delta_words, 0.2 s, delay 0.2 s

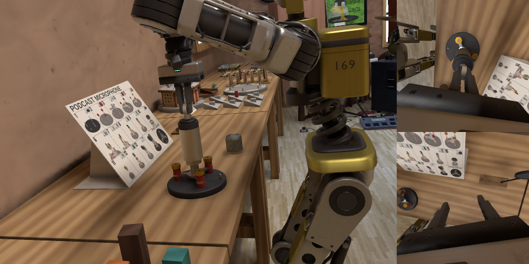R -55 109 1404, -32 95 -4, -12 0 99, 66. L -61 210 960, 0 100 -1, -97 0 26, 9. Base. Camera 1256, -4 28 96, 99 13 0

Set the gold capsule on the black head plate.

R right 0 open 1 L down 10 close 9 B500500500
